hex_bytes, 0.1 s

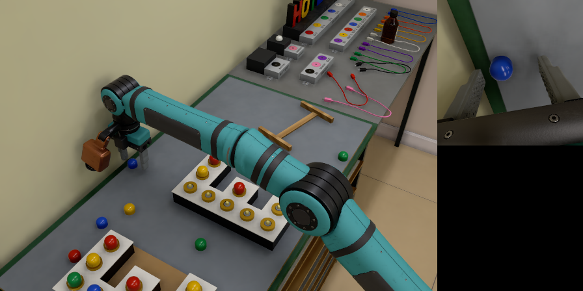R -254 888 958, 0 100 0, 84 0 -54, 65. Camera 927, -1 66 75, 100 2 0

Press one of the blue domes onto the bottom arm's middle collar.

80280082380080080067D
